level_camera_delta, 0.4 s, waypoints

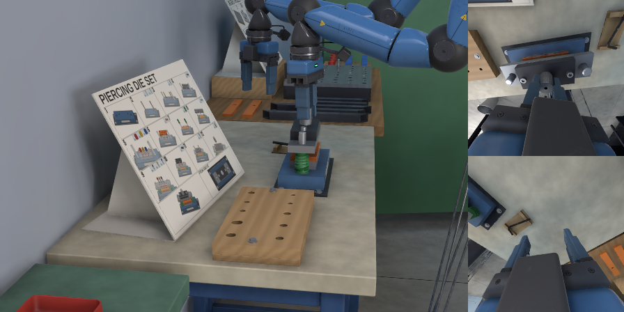R 63 356 1843, 0 100 0, -75 0 66, 70. L 163 361 1572, 4 100 -2, 49 -1 87, 26. Base. Camera 513, 0 28 96, 100 1 0

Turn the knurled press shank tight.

R500500500 L498499501501610499474 B500500500
